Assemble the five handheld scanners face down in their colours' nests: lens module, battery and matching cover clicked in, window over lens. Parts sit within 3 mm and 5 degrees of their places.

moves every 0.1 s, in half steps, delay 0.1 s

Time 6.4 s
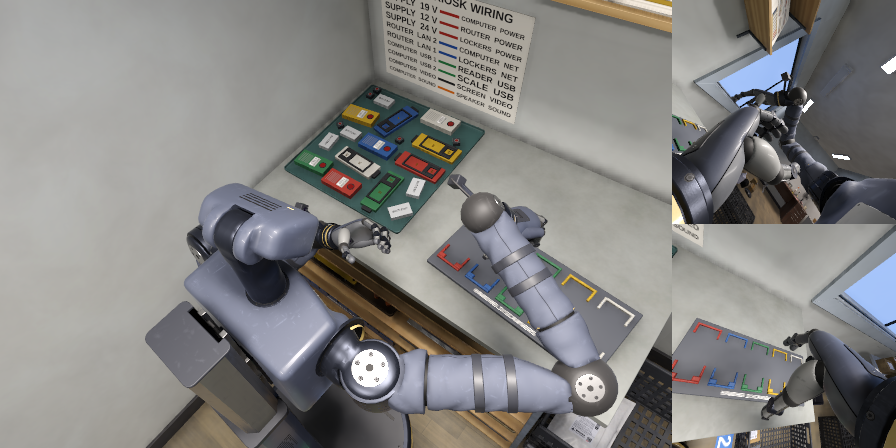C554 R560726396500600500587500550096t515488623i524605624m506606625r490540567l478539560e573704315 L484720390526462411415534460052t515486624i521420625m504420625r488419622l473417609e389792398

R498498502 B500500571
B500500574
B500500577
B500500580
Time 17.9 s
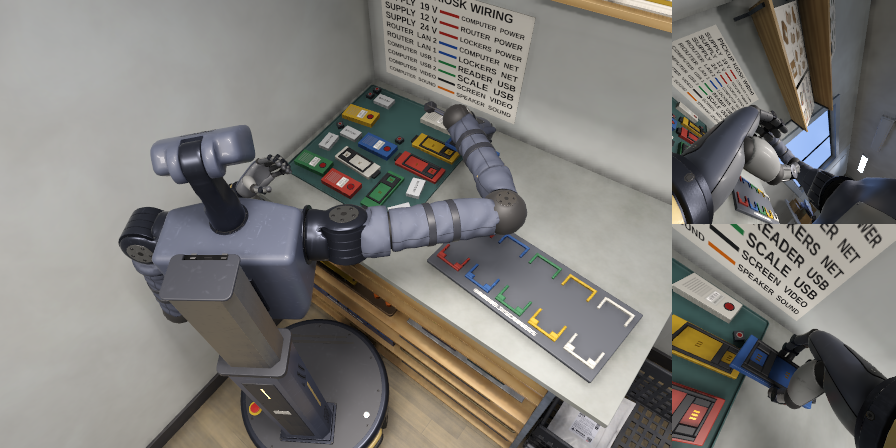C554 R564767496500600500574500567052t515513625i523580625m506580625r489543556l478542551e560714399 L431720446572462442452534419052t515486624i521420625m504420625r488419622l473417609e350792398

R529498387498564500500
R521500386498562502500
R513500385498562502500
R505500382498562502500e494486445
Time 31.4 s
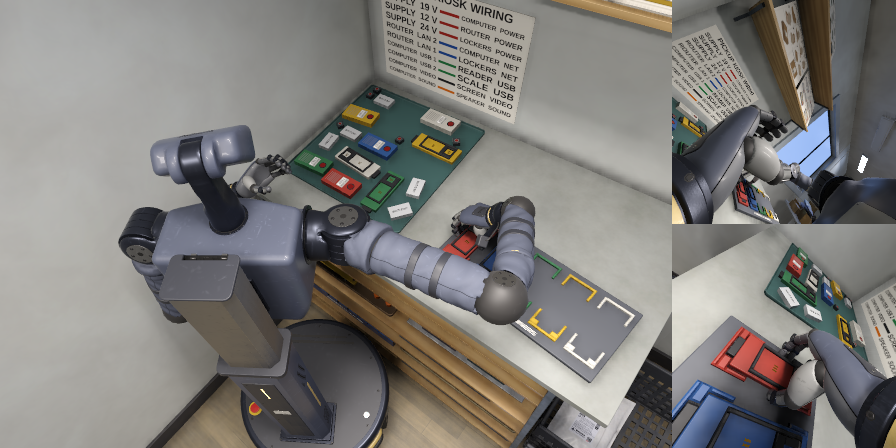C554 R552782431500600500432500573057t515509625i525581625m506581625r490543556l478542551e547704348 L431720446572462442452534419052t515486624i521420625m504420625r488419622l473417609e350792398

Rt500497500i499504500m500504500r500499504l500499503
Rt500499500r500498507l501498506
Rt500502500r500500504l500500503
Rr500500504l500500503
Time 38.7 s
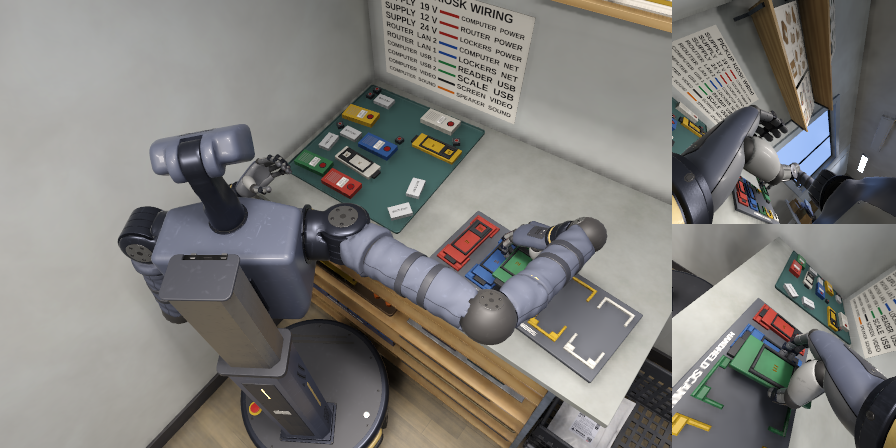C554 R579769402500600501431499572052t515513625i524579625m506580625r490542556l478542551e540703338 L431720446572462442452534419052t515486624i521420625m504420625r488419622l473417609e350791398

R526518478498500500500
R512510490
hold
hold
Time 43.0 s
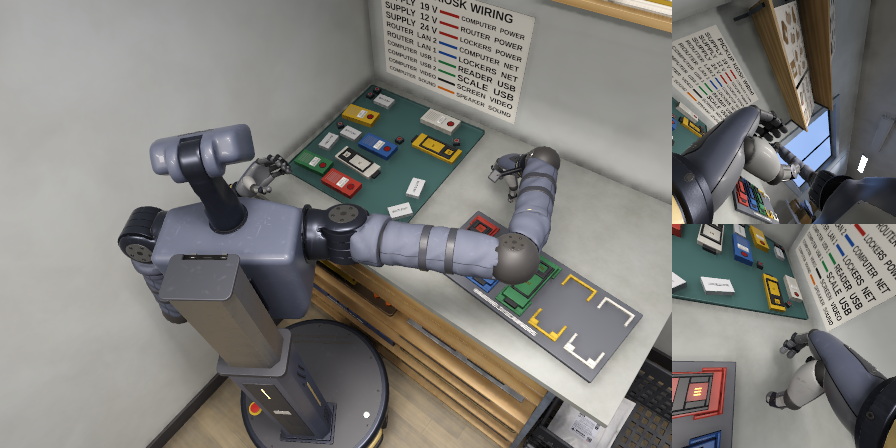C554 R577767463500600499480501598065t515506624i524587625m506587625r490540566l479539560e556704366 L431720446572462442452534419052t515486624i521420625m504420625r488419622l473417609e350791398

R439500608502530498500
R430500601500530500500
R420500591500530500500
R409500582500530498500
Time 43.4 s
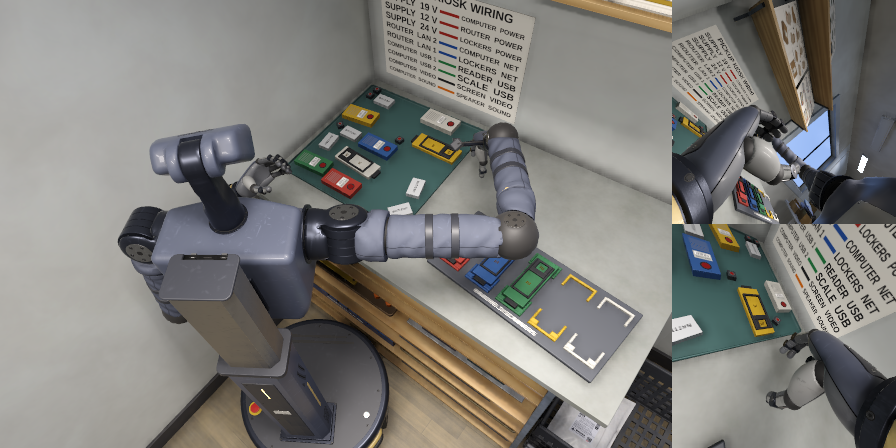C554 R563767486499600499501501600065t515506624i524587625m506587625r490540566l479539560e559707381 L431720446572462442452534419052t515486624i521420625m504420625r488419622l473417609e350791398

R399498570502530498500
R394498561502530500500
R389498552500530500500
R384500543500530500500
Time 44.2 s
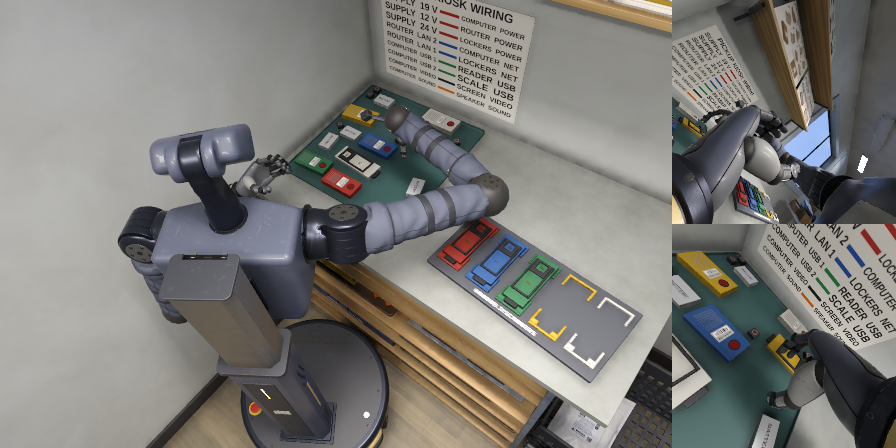C554 R512767509500600500547500588065t515506624i524587625m506587625r490540566l479539560e552723425 L431720446572462442452534419052t515486624i521420625m504420625r488419622l473417609e350791398

R378502516500528500500
R381512513500528500500
R397528511500524500500
R418544508498520500500e432528565
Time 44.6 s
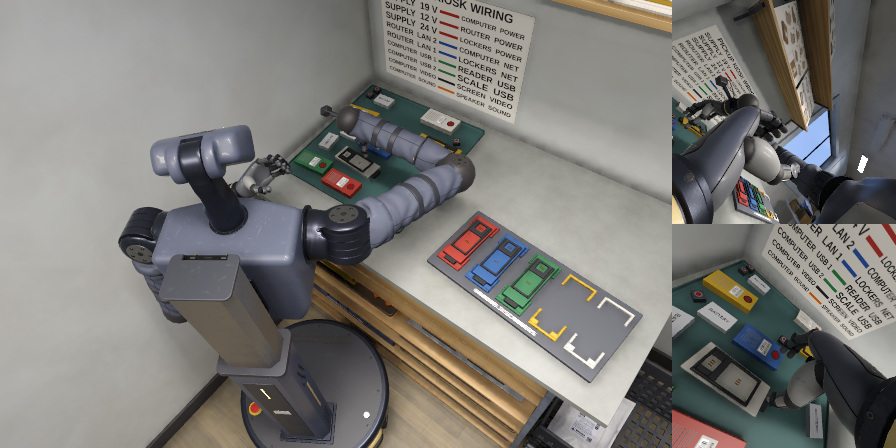C554 R489768512500600500562500578065t515506624i524587625m506587625r490540566l479539560e541728442 L431720446572462442452534419052t515486624i521420625m504420625r488419622l473417609e350792398

R445544506498514500500
R467534503500508500500
R486520500
R496506499
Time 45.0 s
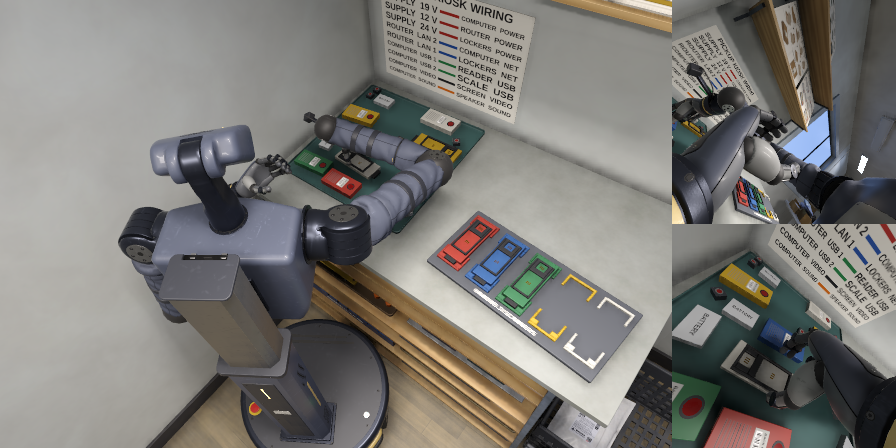C554 R478777513500600500569500572065t515506624i524587625m506587625r490540566l479539560e529734452 L431720446572462442452534419052t515486624i521420625m504420625r488419622l473417609e350792398

hold
hold
R495506503500502500500
R491510507
R491514505
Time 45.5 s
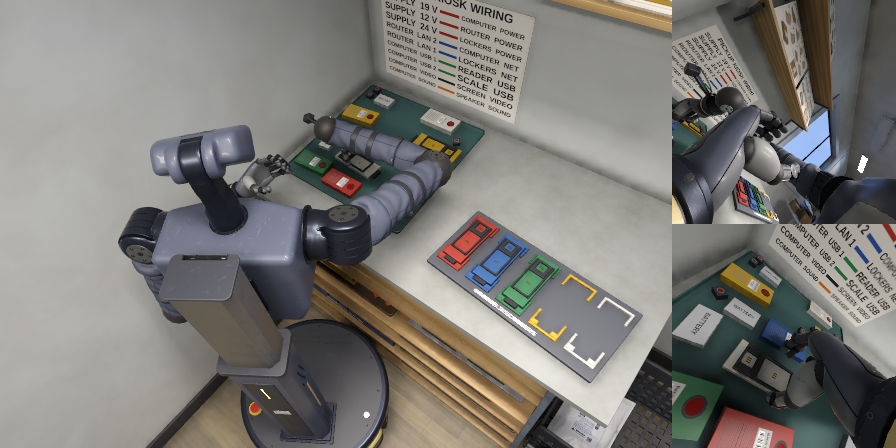C554 R478777513500600500570500572065t515506624i524587625m506587625r490540566l479539560e529734452 L431720446572462442452534419052t515486624i521420625m504420625r488419622l473417609e350792398

R498516502
R500520500
R500524500
R500524500
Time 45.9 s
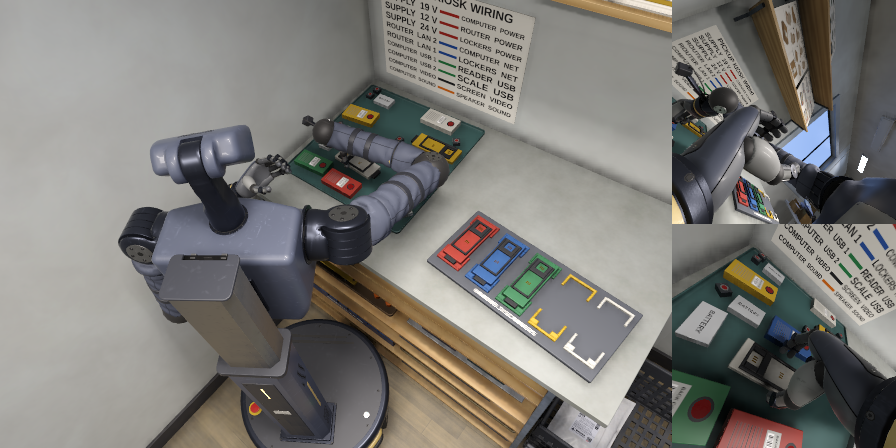C554 R477782514500600500570500571065t515506624i524587625m506587625r490540566l479539560e527737453 L431720446572462442452534419052t515486624i521420625m504420625r488419622l473417609e350792398

R500520500
R500512500
hold
hold
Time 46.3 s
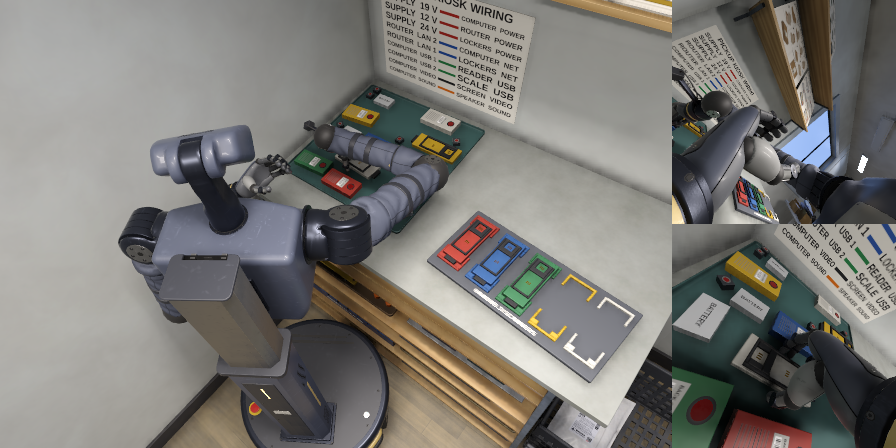C554 R477785514500600500570500571065t515506624i524587625m506587625r490540566l479539560e527738452 L431720446572462442452534419052t515486624i521420625m504420625r488419622l473417609e350792398

Rt500504500i499495500m500496500
Rt500512500i499487500m500488500
Rm500488500
Rt500501500i501500500m500497500
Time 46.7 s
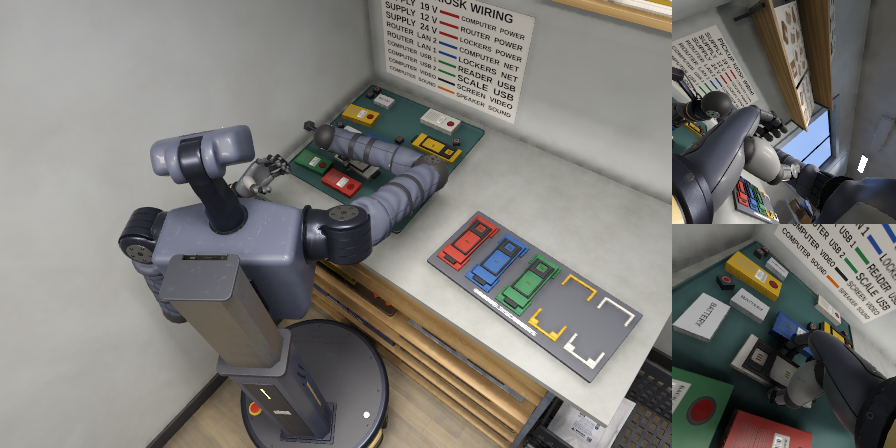C554 R477785514500600500570500571054t515511625i524581625m506581626r490540566l479539560e527738452 L431720446572462442452534419052t515486624i521420625m504420625r488419622l473417609e350792398

Rt501512499i500497500m500497499r500500498l500500499
Rt502526496i499491499m500492497r500500497l500500497
Rt502535492i498484498m499486496
Rm499485495r500500497
Rt502535491i498480496m499481495r500500497l501500498
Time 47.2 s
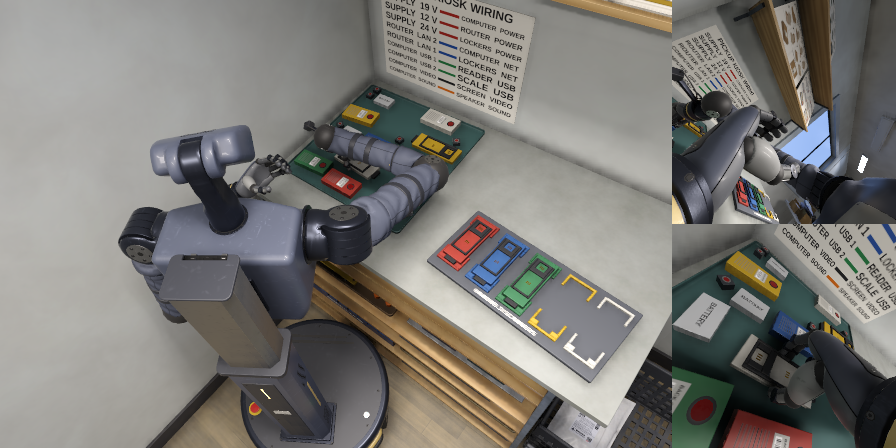C554 R477785514500600500570500571052t515514624i524581626m506581625r490540564l479540557e527738452 L431720446572462442452534419052t515486624i521420625m504420625r488419622l473417609e350792398

Rl501501498
Rr500500497l501501498
R500496498r500500497l500500498
R500478498
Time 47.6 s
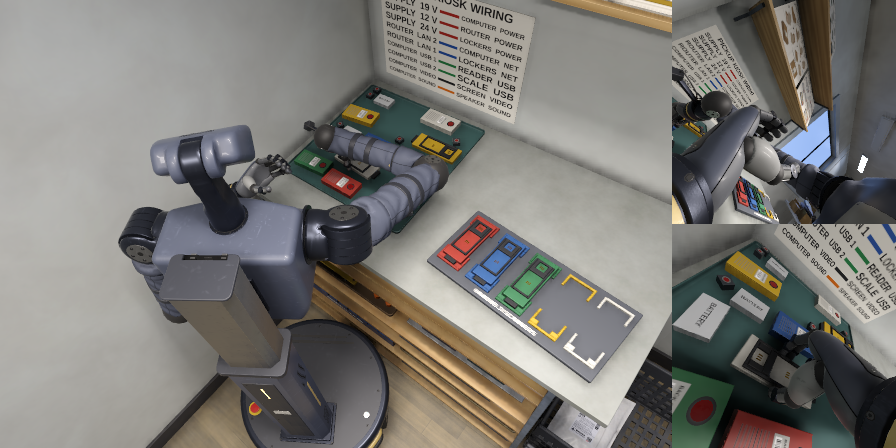C554 R477785514500600500570500571052t515513625i523580625m506580625r490540560l479540554e527738452 L431720446572462442452534419052t515486624i521420625m504420625r488419622l473417609e350792398

R502456498i499481497r500501497l500500498
R513436496500504500500e514468502
R528424488500508500500e525458496
R552432477500512500500r499501499l500501499
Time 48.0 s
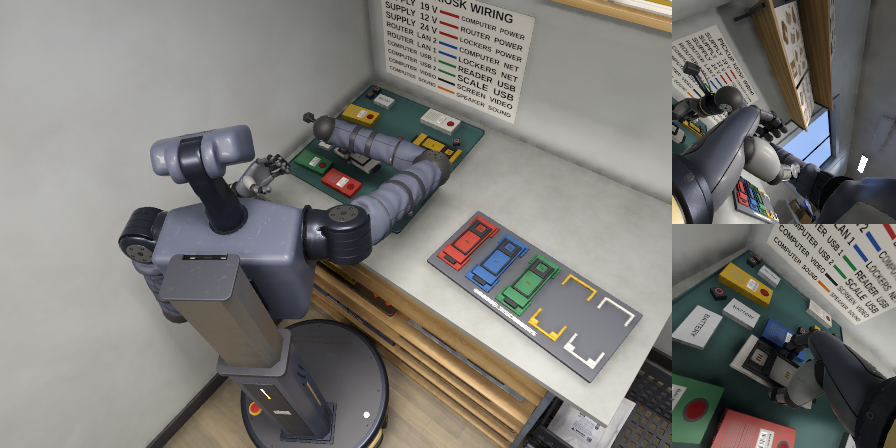C554 R479775513500600500571500570052t515513625i523580625m506580625r490541557l479540552e529734453 L431720446572462442452534419052t515486624i521420625m504420625r488419622l473417609e350792398

R572454466500516500500e550466463
R593478457500522500500e563464445
R607494449500526500500r500502499l500501499e565476429
R609498445500526500500e563486418
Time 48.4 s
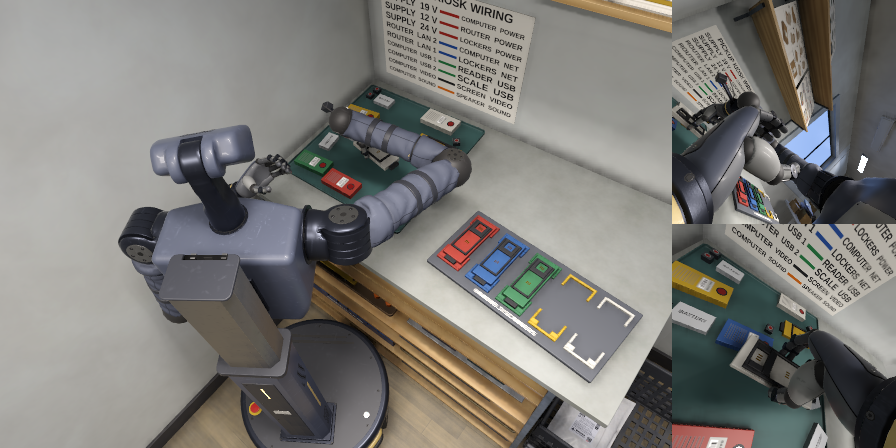C554 R496767505500600501581500559052t515513625i523580625m506580625r490541557l478541552e539726445 L431720446572462442452534419052t515486624i521420625m504420625r488419622l473417609e350792398

R610498443498526500500e557482415
R610498443498526500500e552480411
R608500441498526500500e544478409
R606500439500528500500
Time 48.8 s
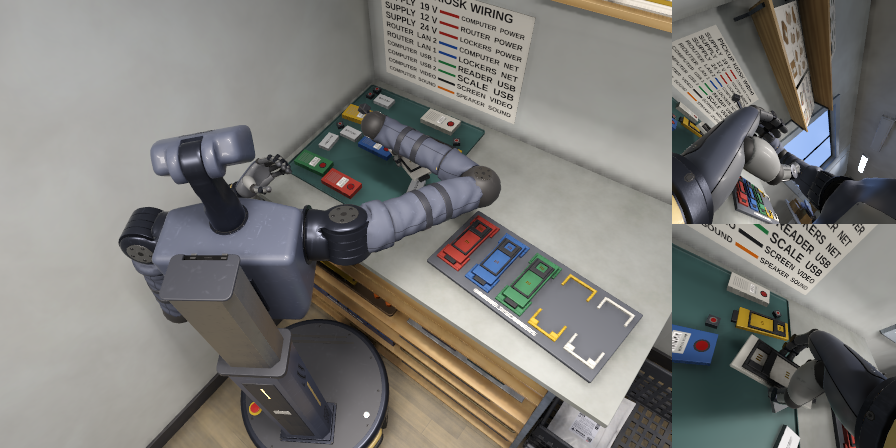C554 R520767493500600500591500542052t515513625i523580625m506580625r490543556l478542551e552723426 L431720446572462442452534419052t515486624i521420625m504420625r488419622l473417609e350792398

R604498437500528500500
R601498432500526500500
R600498428500526500500
R596498423498526500500
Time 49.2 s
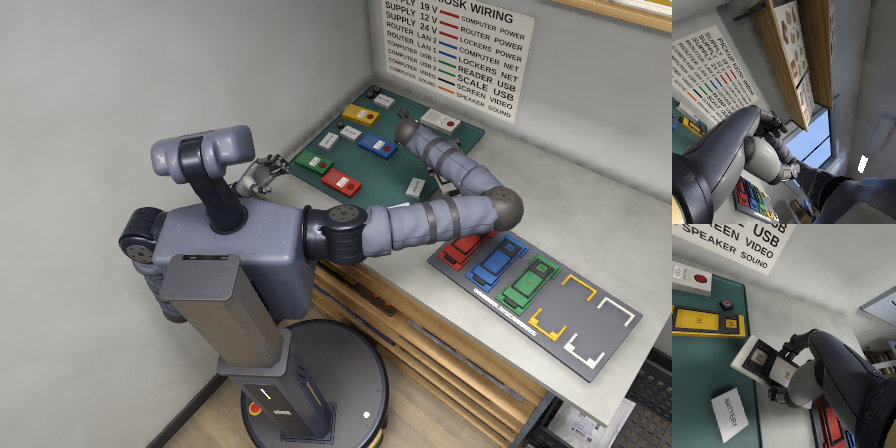C554 R543767478499600500597501523052t515513625i523580625m506580625r490543556l478542551e559717405 L431720446572462442452534419052t515486624i521420625m504420625r488419622l473417609e350792398

R595498421498526498500
R591500418500528498500
R588498414500528500500
R582498409500526500500
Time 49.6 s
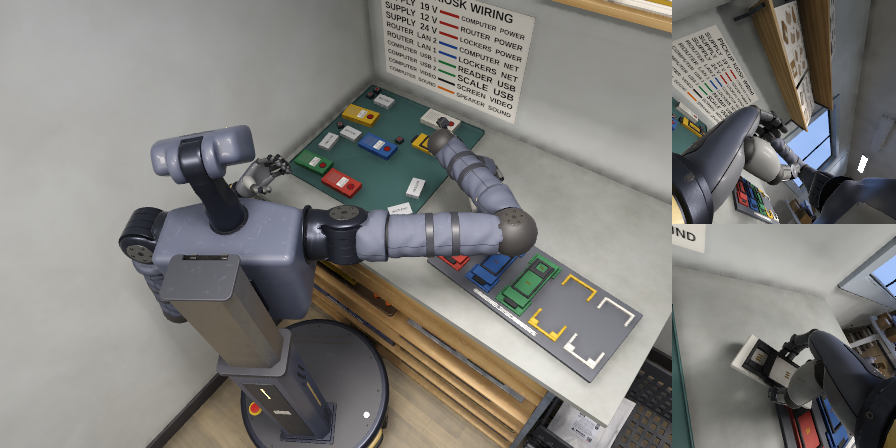C554 R564767460500600500600500503052t515513625i523580625m506580625r490543556l478542551e560709385 L431720446572462442452534419052t515486624i521420625m504420625r488419622l473417609e350792398

R579498407500526500500
R575498404500526500500
R571498401500526500500e474472433
R568498397498528498500
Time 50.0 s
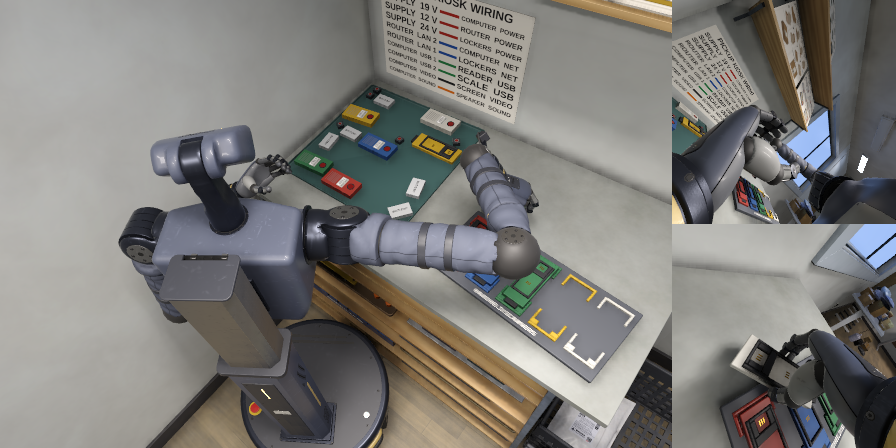C554 R581767440499600500599501483052t515513625i523580625m506580625r490543556l478542551e555700367 L431720446572462442452534419052t515486624i521420625m504420625r488419622l473417609e350792398

R564498394498528498500
R560498394500526500500
R557498391500526500500
R553498389500526500500
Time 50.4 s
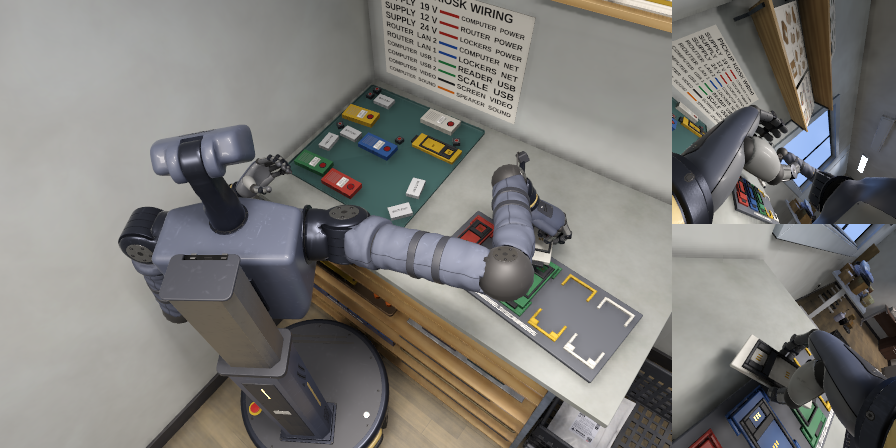C554 R595767416500600500593500463052t515513625i523580625m506580625r490543556l478542551e548694354 L431720446572462442452534419052t515486624i521420625m504420625r488419622l473417609e350792398

R549498388500526500500e468490457
R547498388498528500500e471496461
R547498388498526500500
R545500387500526498500
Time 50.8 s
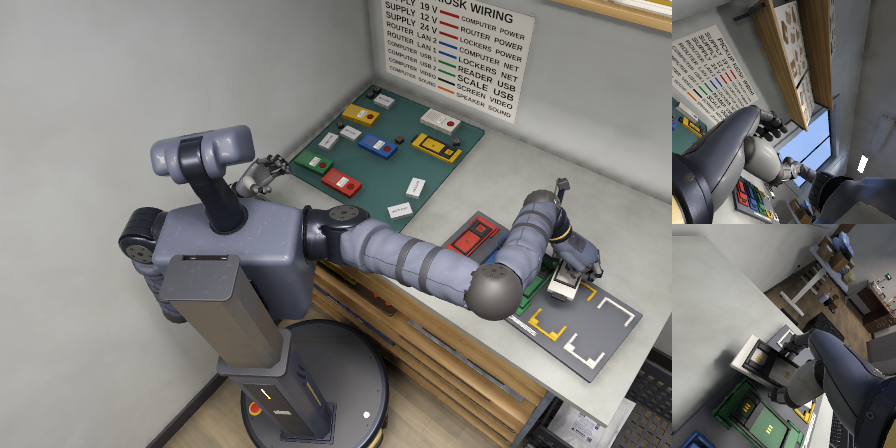C554 R607767389499600500582501443052t515513625i523580625m506580625r490543556l478542551e540690342 L431720446572462442452534419052t515486624i521420625m504420625r488419622l473417609e350792398

R541504391500526498500
R535512402498522500500
R530520422498518500500
R520522448500512498500
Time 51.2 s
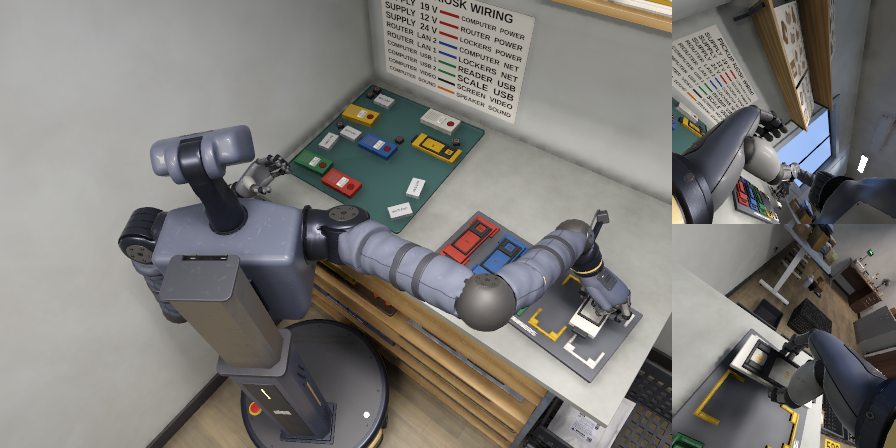C554 R615770367500600500572500430052t515513625i523580625m506580625r490543556l478542551e537691339 L431720446572462442452534419052t515486624i521420625m504420625r488419622l473417609e350792398

R511516469500508498500
R504508486
hold
R500498500
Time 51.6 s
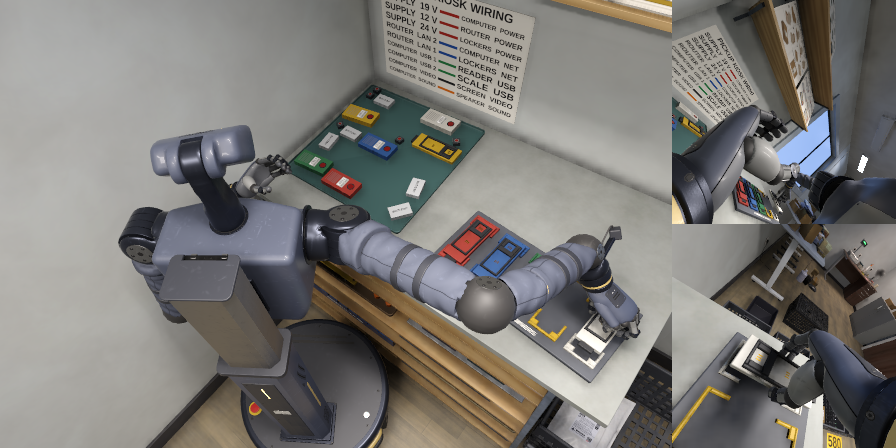C554 R616772363500600500569500428052t515513625i523580625m506580625r490543556l478542551e538692339 L431720446572462442452534419052t515486624i521420625m504420625r488419622l473417609e350792398

hold
R498500500
R500516500
R500532500
R500534500500500502500
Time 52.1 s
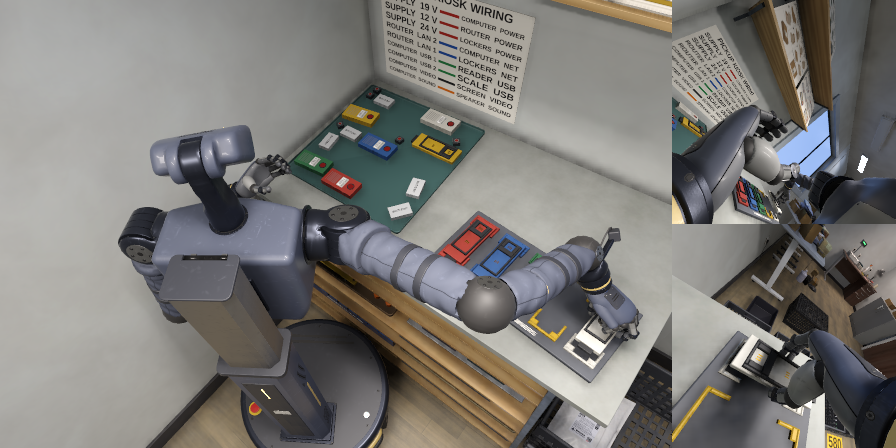C554 R617775363500600500569500428052t515513625i523580625m506580625r490543556l478542551e538692339 L431720446572462442452534419052t515486624i521420625m504420625r488419622l473417609e350792398

R500526500
R500518500
R498514500
R498512502
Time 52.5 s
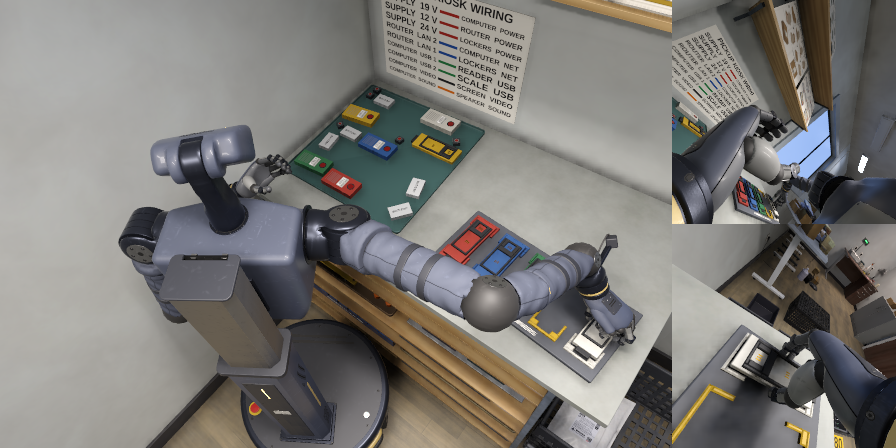C554 R617780363500600500569500428052t515513625i523580625m506580625r490543556l478542551e540695340 L431720446572462442452534419052t515486624i521420625m504420625r488419622l473417609e350792398

R500512500m500483496
R500508500
hold
hold
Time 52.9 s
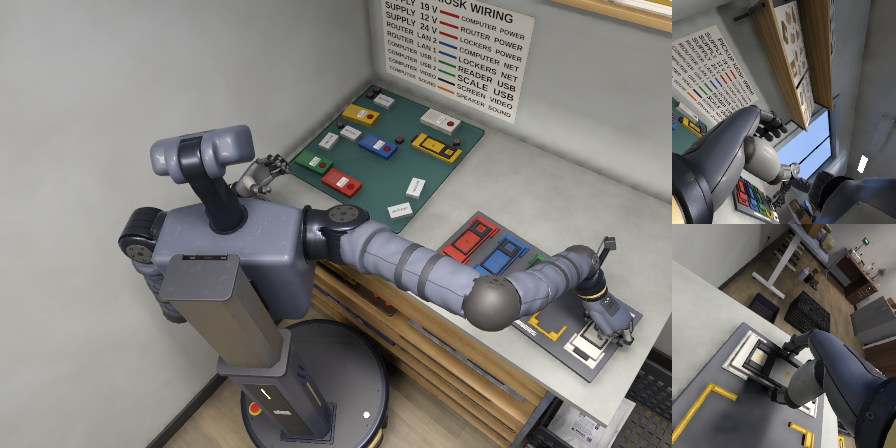C554 R617782363500600500569500428052t515513625i524580625m506580625r490543556l478542551e540695341 L431720446572462442452534419052t515486624i521420625m504420625r488419622l473417609e350792398

hold
Rt501518497i499490499m500491498
R500500500t501500500i500499500m500499500
R500498500t500499500i500502500m500501500
Rt500498500i500503500m500503500
Rt500498500i500504500m500504500
Rt500493500i500507500m500507500r500499502l500499501
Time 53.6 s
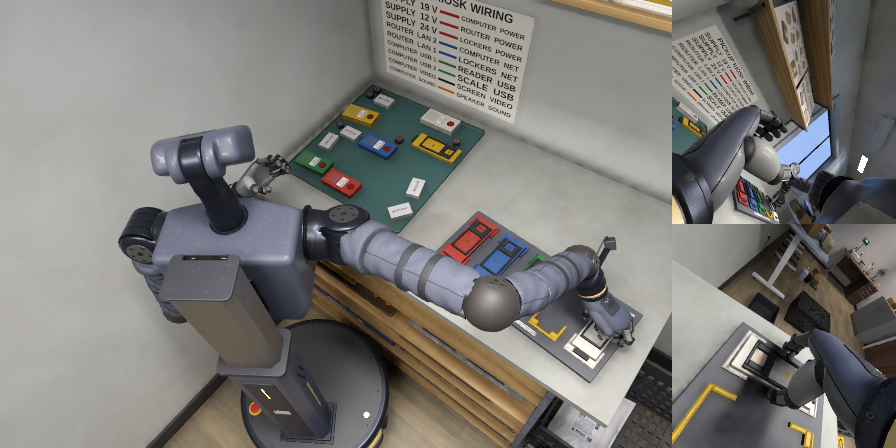C554 R617782363499600500569500428058t515510625i524583625m506583625r490543556l478542551e540695341 L431720446572462442452534419052t515486624i521420625m504420625r488419622l473417609e350792398

Rt500494500i500504500m500505500r500497503l501498505
Rt500497500m500502500r500499505l500499503
Rt500501500i500499500r500499503l501498505
Rr500500502l500499504
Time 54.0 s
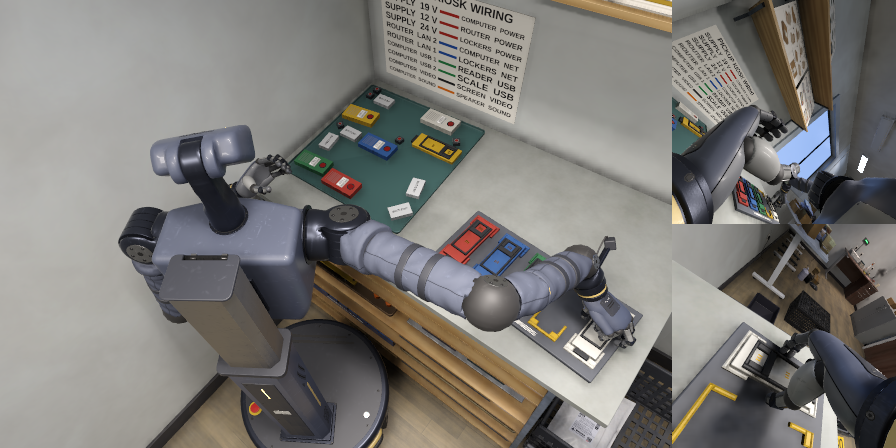C554 R617782363500600500569500428067t515505625i524587625m506588625r490541560l478540555e540695341 L431720446572462442452534419052t515486624i521420625m504420625r488419622l473417609e350792398

R500496500r500500502
R500476500r500500502
R500452502t500503500i500496500m500496500r500499505l501500502e486486488
R496436512t500511500i500488500m500488500e487484490
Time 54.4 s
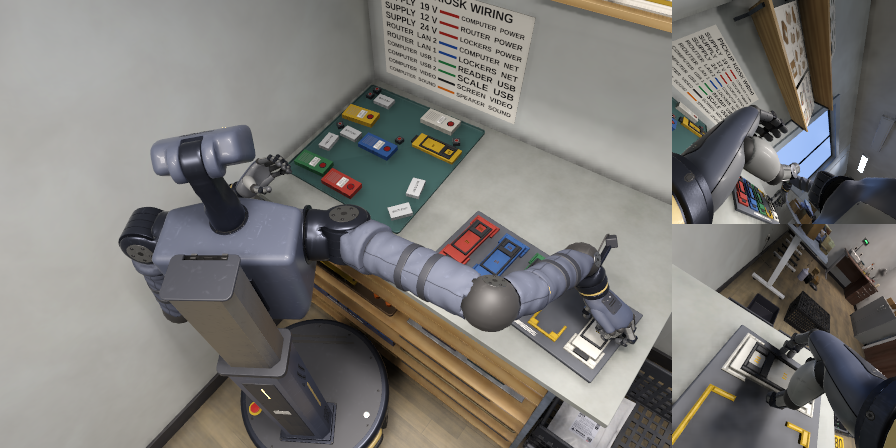C554 R617779363500600500569500428065t515506625i524587625m506587625r490541562l478539558e540694340 L431720446572462442452534419052t515486624i521420625m504420625r488419622l473417609e350792398

R494430525500498500500t500511500i500488500m500488500
R492452553500494500500t500511500i500488500m500488500
R491480577500492500500t500510500i500495500m500494500
R487496601500490500500t500503500i500495500m500494500
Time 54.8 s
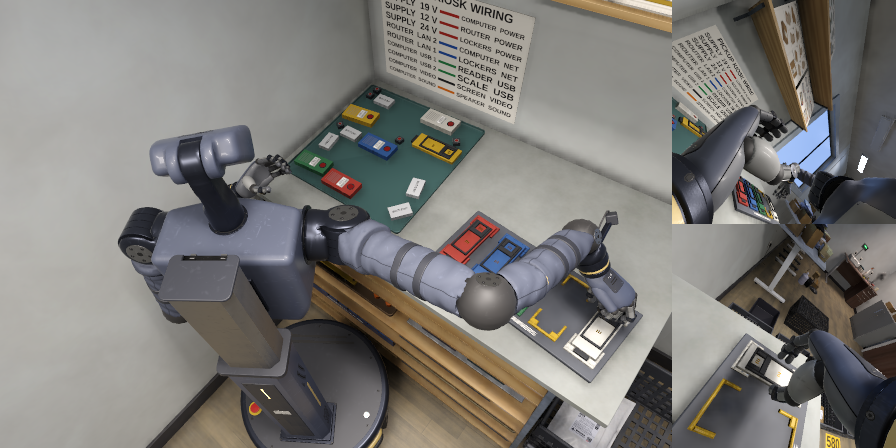C554 R615767371500600500571500430040t515518625i524573625m506574626r490540566l479539560e538691340 L431720446572462442452534419052t515486624i521420625m504420625r488419622l473417609e350792398

R483500617500488500500t500503500
R480500622500488500500t500502499m500498499
R478500624500488500500t501514497i499493499m500494498r500501498l500500498
R478500624500488500500t500505499i500497499m500498499r500501500l500500499e540526560
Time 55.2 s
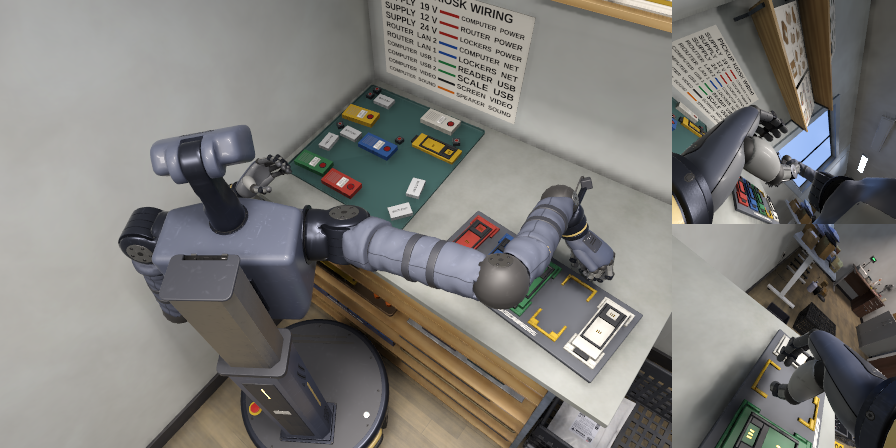C554 R612766397500600500577500436031t515523624i524569625m506569625r490540566l479539560e545692349 L431720446572462442452534419052t515486624i521420625m504420625r488419622l473417609e350792398

R474500621500488500500t501511498i499494499m500495499r500501498l500500498e537534562
R472500621500488500500t499494501i501504500m500503501r500500501l500500501
R470500621500488500500
R466500620500488500500i501505501
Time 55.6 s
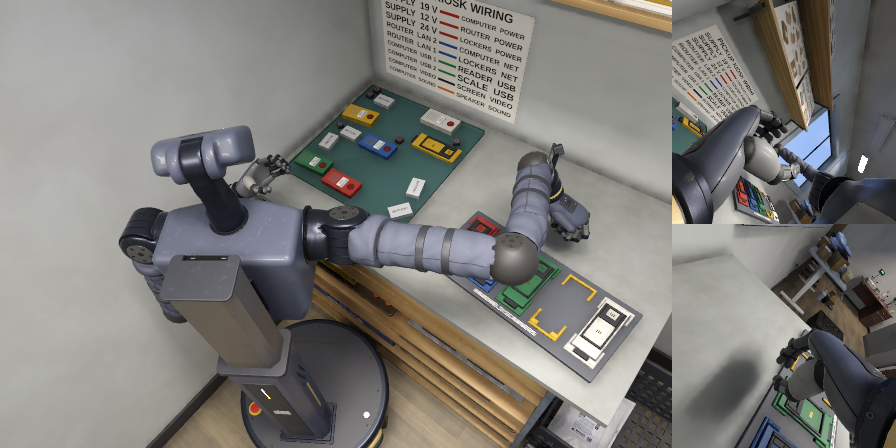C554 R605766427500600500583500444025t515527624i524568625m506568625r490540566l479539559e556700367 L431720446572462442452534419052t515486624i521420625m504420625r488419622l473417609e350792398

R462500620500488500500
R458500619502488500500
R456500617502486500500
R453500614500486500500
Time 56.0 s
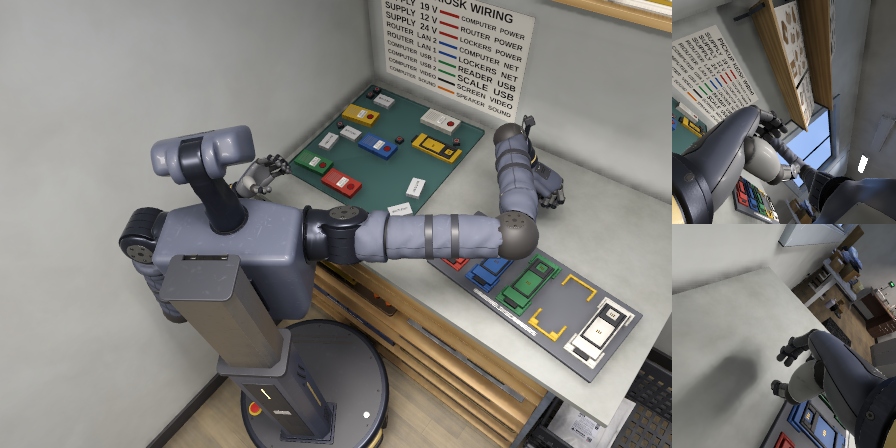C554 R597766450500600500587500451030t515524624i524570626m506569625r490540566l478539559e559707381 L431720446572462442452534419052t515486624i521420625m504420625r488419622l473417609e350792398

R451500614500488500500
R447500613500488500500
R443500613500488500500e485528599
R441500611502488500500
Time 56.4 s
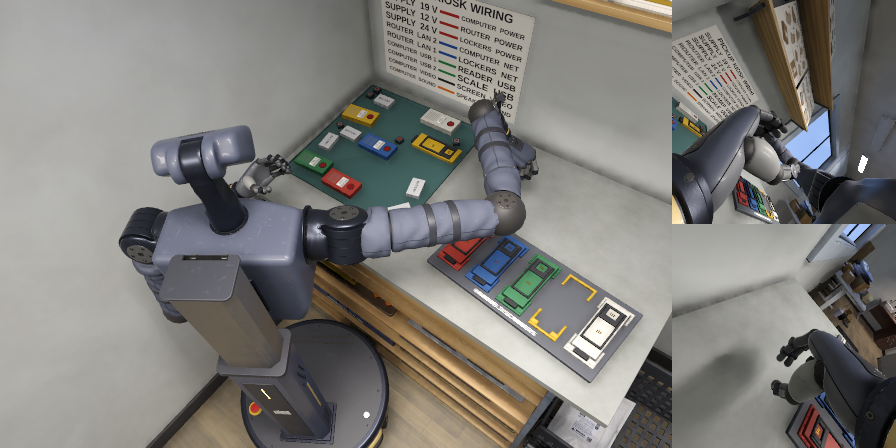C554 R586767475499600499591500460030t515524624i524570626m506569625r490540566l478539559e559717402 L431720446572462442452534419052t515486624i521420625m504420625r488419622l473417609e350792398

R439498608502488498500
R436500606500488498500
R435500608500488500500
R434504605500488500500
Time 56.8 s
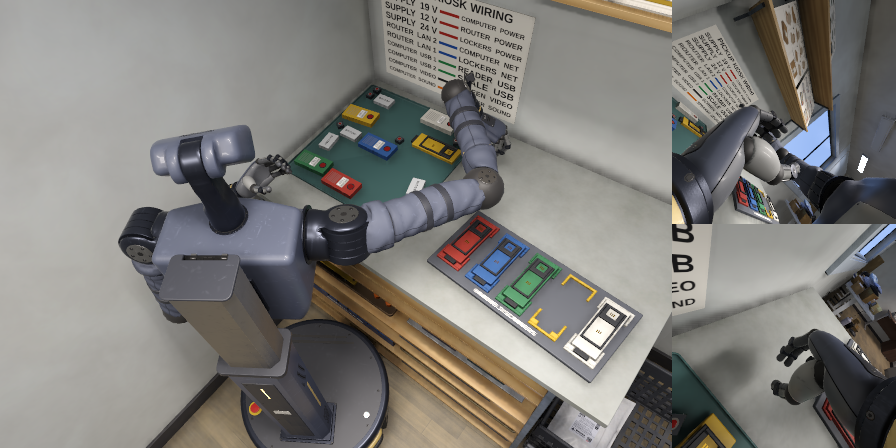C554 R571766502499600499595500469030t515524624i524570626m506569625r490540566l478539559e550722429 L431720446572462442452534419052t515486624i521420625m504420625r488419622l473417609e350792398

R434510601500488498500e445502587
R442526588502488498500e447506573
R453542572502490500500
R467546548
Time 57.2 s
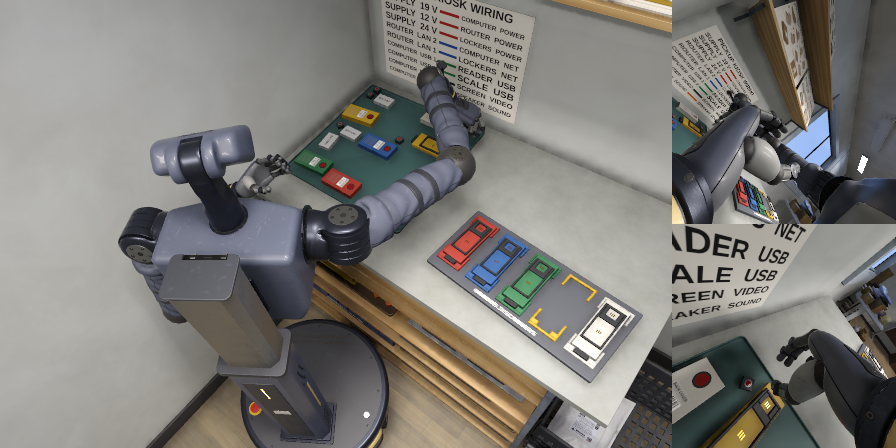C554 R559772521500600499597500477030t515524624i524570626m506569625r490540566l478539559e538724446 L431720446572462442452534419052t515486624i521420625m504420625r488419622l473417609e350792398

R482538528
R492520511502498498500
hold
hold
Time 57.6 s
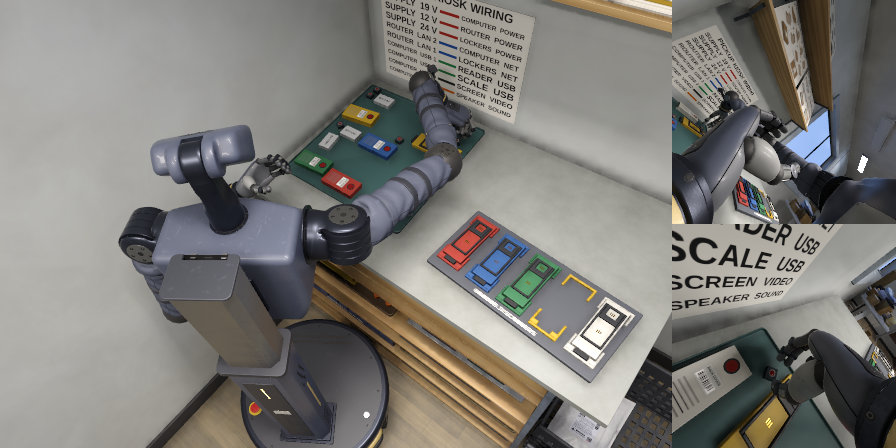C554 R556777525500600500598500478030t515524624i524570626m506569625r490540566l478539559e535726450 L431720446572462442452534419052t515486624i521420625m504420625r488419622l473417609e350792398

hold
R504506503500484502500
R506510503500470502500
R504512499500478500500
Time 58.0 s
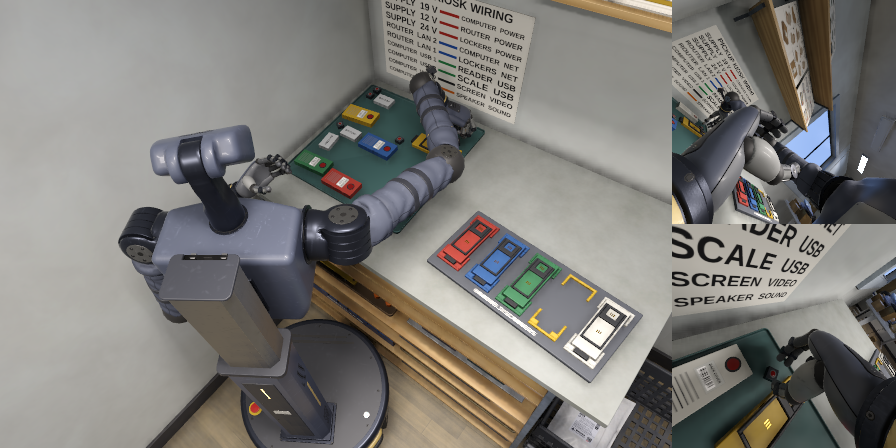C554 R557778525500600500599500486030t515524624i524570626m506569625r490540566l478539559e536727449 L431720446572462442452534419052t515486624i521420625m504420625r488419622l473417609e350792398

R502512498
R500518500
R500524500
R500524500
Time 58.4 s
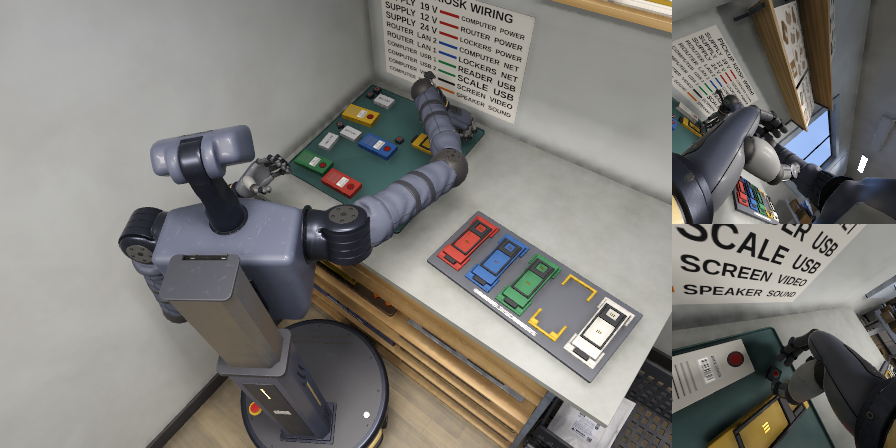C554 R557782525500600500600500493030t515524624i524570626m506569625r490540566l478539559e537729446 L431720446572462442452534419052t515486624i521420625m504420625r488419622l473417609e350792398

R500518500
R498510500
hold
hold
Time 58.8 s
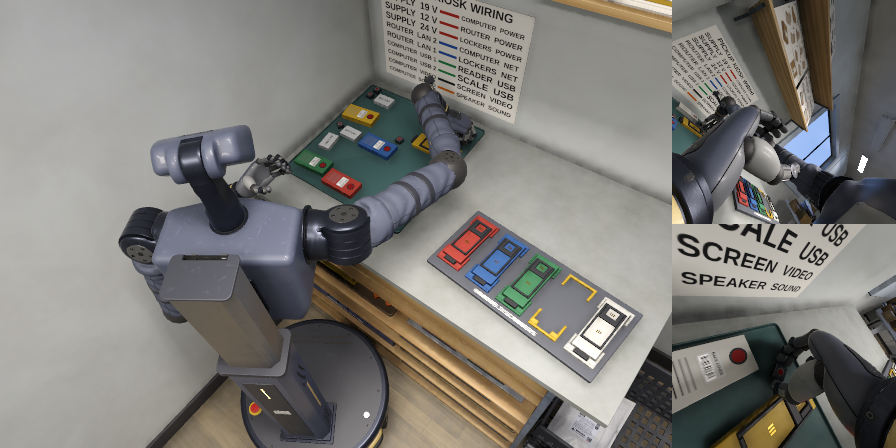C554 R557785525500600500600500493030t515524624i524570626m506569625r490540566l478539559e537730446 L431720446572462442452534419052t515486624i521420625m504420625r488419622l473417609e350792398

Rt500503500i500495500m500496500
Rt500509500i500494500
Ri500494500m500495500
Rt500503500i500494500m500495500
Rt500499500i499499500m499500500
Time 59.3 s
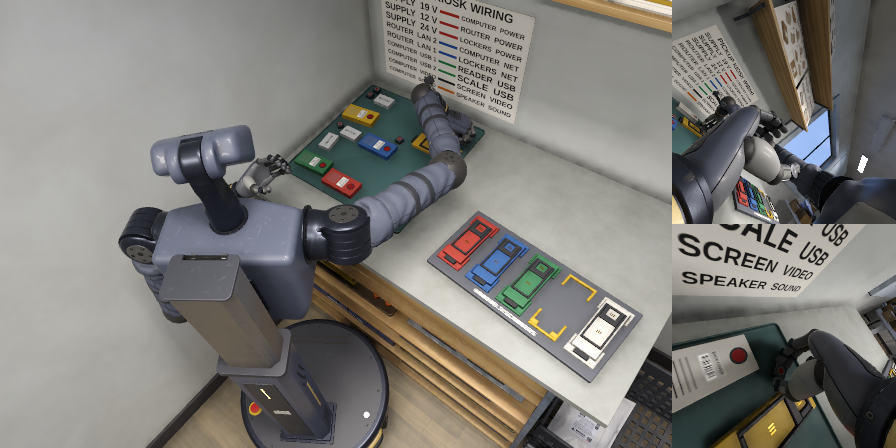C554 R557785525500600500600500493019t515530624i524565626m506565625r490540566l478539559e537730446 L431720446572462442452534419052t515486624i521420625m504420625r488419622l473417609e350792398

Rt501505499i499496499m500498499r500500499
Rt502513497i499495498m500497498r500500497l501500497
Rt502517495i499493497m500493497
Rt502515495r500500497
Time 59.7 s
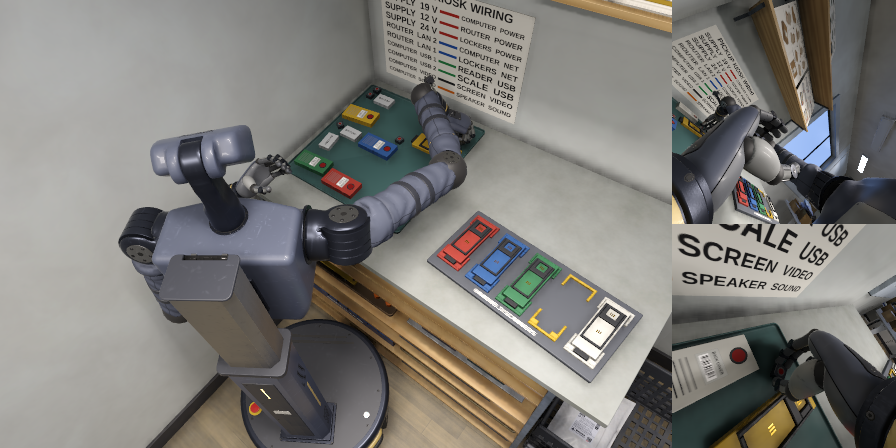C554 R557785525500600500600500493018t515530624i524563626m506564625r490540565l479539559e537730446 L431720446572462442452534419052t515486624i521420625m504420625r488419622l473417609e350792398

Rt501515495i499491497m499492497r500500497l501500498
Ri499491498l500500498
Rr500500497l500500498
Rr500500497l500500498
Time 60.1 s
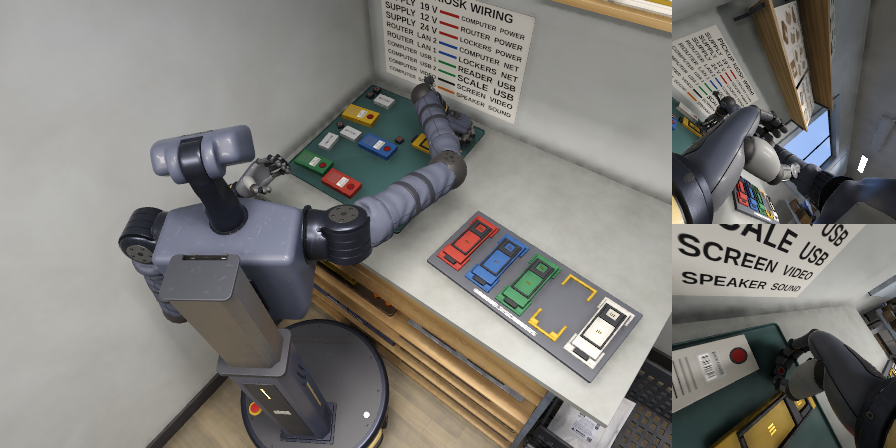C554 R557785525500600500600500493017t515531624i524563625m506564625r490540561l479539555e537730446 L431720446572462442452534419052t515486624i521420625m504420625r488419622l473417609e350792398

R500496500
R500480500m500493498r500501497l500501498
R502458498
R510436489500498500500
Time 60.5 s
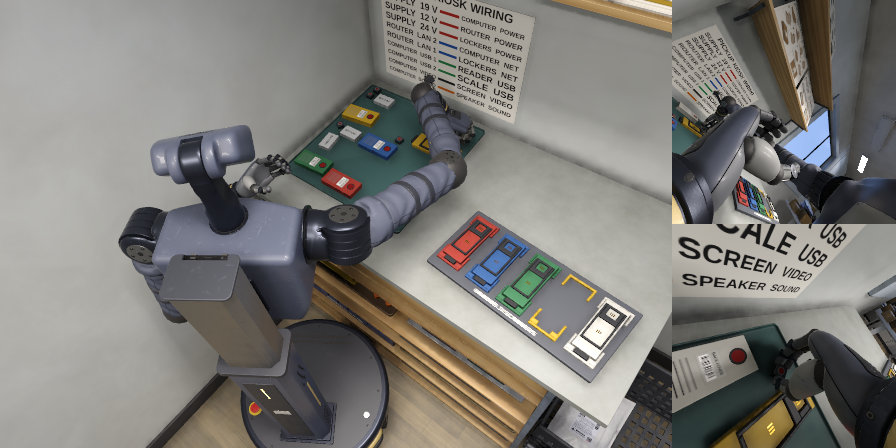C554 R557783525500600500600500493017t515531624i524563626m506564625r491540558l479540553e537729446 L431720446572462442452534419052t515486624i521420625m504420625r488419622l473417609e350792398

R518424476500496500500r499501499l500501499e530466474
R533438454500492500500e546468450
R546458436500490500500e555474429
R560480420500486500500t502515496r500501499l500501499e558484410
